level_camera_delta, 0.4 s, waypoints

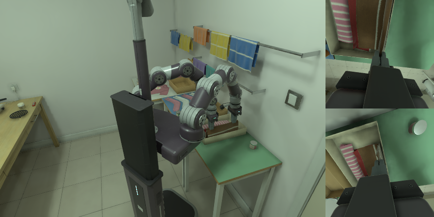R 458 787 1123, 8 100 3, 24 1 -97, 2. L 288 799 1075, 7 100 2, 25 0 -97, 7. Base. Camera 927, -3 50 86, 100 6 0

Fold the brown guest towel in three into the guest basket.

R502503497500500499501 L500503497500500498498 B500500500
